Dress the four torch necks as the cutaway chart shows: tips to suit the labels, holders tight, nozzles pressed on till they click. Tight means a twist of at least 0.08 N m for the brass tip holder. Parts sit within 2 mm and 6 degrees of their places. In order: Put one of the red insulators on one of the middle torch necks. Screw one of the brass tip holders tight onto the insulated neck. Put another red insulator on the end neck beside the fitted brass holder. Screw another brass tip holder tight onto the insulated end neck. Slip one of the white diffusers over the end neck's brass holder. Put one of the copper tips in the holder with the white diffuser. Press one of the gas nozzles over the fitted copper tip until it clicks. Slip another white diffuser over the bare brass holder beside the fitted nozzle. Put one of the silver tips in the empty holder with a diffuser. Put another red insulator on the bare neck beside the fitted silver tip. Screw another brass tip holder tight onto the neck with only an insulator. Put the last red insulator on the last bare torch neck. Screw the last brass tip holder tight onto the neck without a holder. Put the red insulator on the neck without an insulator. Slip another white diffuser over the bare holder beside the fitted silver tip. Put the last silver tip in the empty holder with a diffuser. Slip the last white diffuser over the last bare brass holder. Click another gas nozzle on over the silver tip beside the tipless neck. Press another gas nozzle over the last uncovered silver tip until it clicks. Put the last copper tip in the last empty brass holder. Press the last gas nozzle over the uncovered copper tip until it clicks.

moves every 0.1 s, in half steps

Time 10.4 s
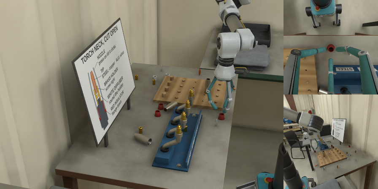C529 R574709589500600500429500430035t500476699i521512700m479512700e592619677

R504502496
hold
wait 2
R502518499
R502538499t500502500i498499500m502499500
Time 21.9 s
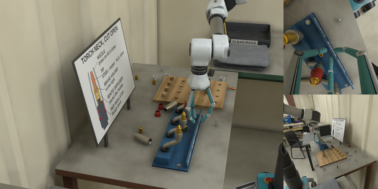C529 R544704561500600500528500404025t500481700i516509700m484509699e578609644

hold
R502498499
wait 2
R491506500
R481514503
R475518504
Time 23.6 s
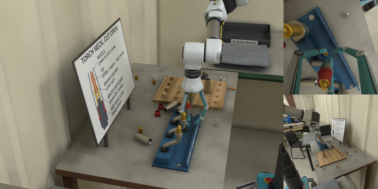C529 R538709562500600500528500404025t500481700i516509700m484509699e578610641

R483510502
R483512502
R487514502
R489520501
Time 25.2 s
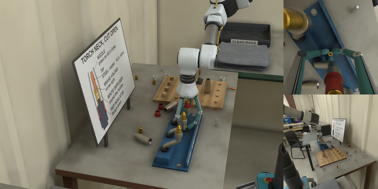C529 R534714563500600500528500404012t500488700i509505700m487507700e579613638

Rt500506498i493496497m508495497
Rt500509497i491495496m512494496
Ri492494496
Rm510494496
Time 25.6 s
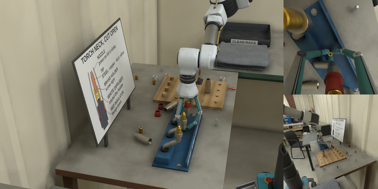C529 R534714563500600500528500404010t500489699i509505699m489507699e579613638

R504492498i491494496
R505486497
R508480498
R512476496
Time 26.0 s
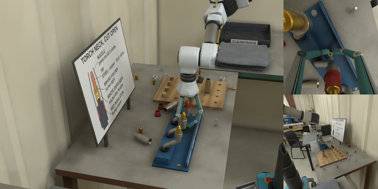C529 R535712563500600500528500404010t500489699i509505699m489507699e579612639

R517476494
R521476494
R526478494
R526478494e496486511
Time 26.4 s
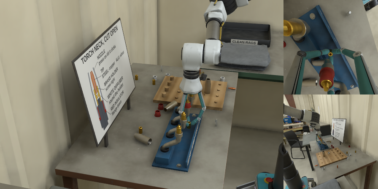C529 R538709562500600500528500404010t500489699i509505699m489507699e579611641

R520484495
hold
hold
hold
hold
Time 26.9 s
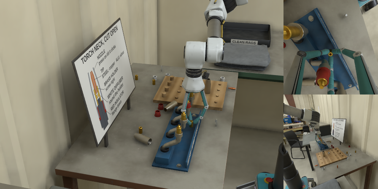C529 R540707562500600500528500404010t500489699i509505699m489507699e578609642

R518482496
R532462493
R532430493
R523408493500496500500
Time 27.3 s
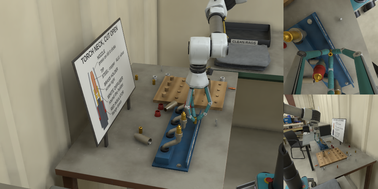C529 R544701561500600500528500404010t500489699i509505699m489507699e578608644

R512398496500480500500
R505402497502458499500
R503418496502430499500
R501436497502406499500e487442504
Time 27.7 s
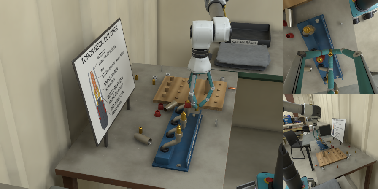C529 R544687561500600500550500414010t500489699i509505699m489507699e575599646

R501450497500390500500
R499456498499382498500
R499460498499378498500t500509497i491493496m511493496
R495460498499378498500t500510496i489492495m512492495
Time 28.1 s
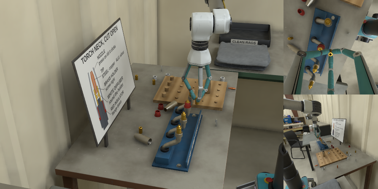C529 R544680561501600500592499460010t500489699i509505699m489507699e574592647

R493462499500378500500t500511496i488491494m513491494
R490462498500378500500e495462498
R485466501500378500500i488492495m514491494e495466494
R479472502500378500500i488494495e496468497
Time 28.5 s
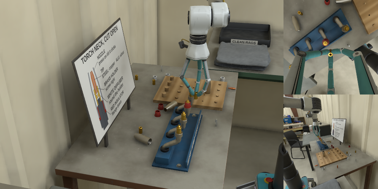C529 R542674562501600500597499525009t500490699i509504699m489506699e573586647

R472482503500378500500
R468492503500382500500
R468506503500412500500
R470516502500446500500
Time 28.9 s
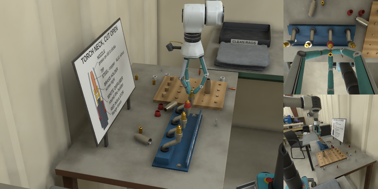C529 R537673562501600500570499571009t500490699i508504699m489506699e572584645

R480516501
Rt500506498i492496497m510494496
hold
R501500497m511494496
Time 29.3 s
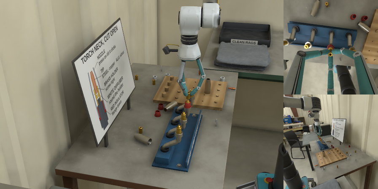C529 R535676563501600500562499578009t500489699i508505699m488506699e572585644

hold
hold
R501500497
R501502497497500499500
R501504497496500496500
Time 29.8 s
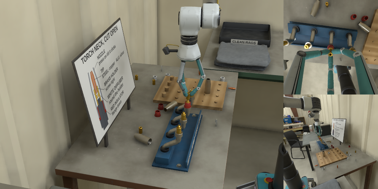C529 R535676562501600500562499578009t500489699i508505699m488506699e572585644

R500506500
R500506500
R500506500
R501506497
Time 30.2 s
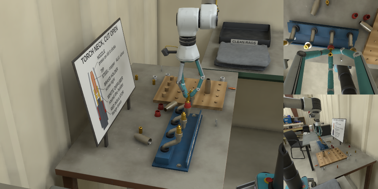C529 R535677563503600498562499578009t500489699i508505699m488506699e573587645

R501506497
R501506497
hold
R503502496t499507498m512493495
Rt499508497i490495496m514492494
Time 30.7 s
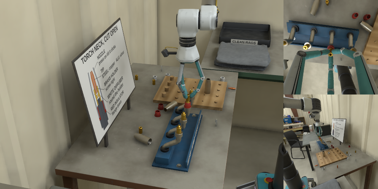C529 R535678563503600498562500578009t500490699i509505699m489507699e573587645

Rt499509497i488494496m515492494
Rt499509497i487493495m515491494
Rt499509497
R502500499500508500500t499509497i487494495
R502500499500548500500t499509497
R503500501500596500500e502504513
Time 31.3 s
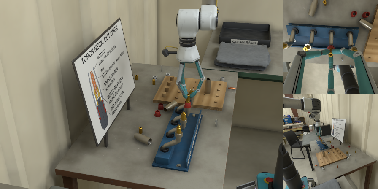C529 R535678563503600498571500570009t500490699i509505699m489507699e573588645

R505500502500636500500
R505500502500656500500
R506502499502662499500
R506502499502664499500e504514509
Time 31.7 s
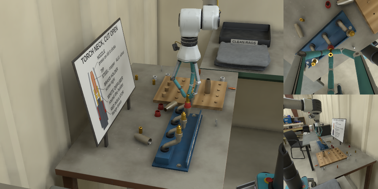C529 R535678563500600497600500496009t500490699i509505699m489507699e573589647

R508500498500666500500
R507500496500666500500
R507502496500666500500
R506502495500664500500e504524496
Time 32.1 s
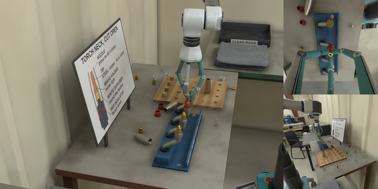C529 R536678563498600497559499420009t500490699i508505699m489507699e574592648

R506500495500666500500e503520492
R505500493500666500500
R504502494500666500500
R503502492500664500500
